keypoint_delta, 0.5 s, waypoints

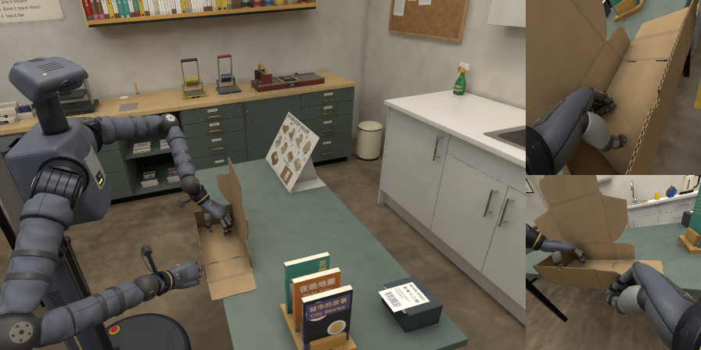R -297 810 874, -11 65 75, 96 -11 24, 0, tips 14 41 124, 21 51 126, 4 50 125, -12 51 122, -27 53 109. L -234 846 1121, 0 100 0, -93 0 37, 54, tips 15 -13 124, 21 -82 126, 4 -81 125, -12 -82 122, -28 -84 109. Base. Camera 1664, -3 47 88, 100 6 0

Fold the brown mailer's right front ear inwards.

R506502500499500501499500501t501503499i500497499m500500500r500500500l500500500 L501515501481497508507502498t499506500i501490500m500494501r500500500 B500500500
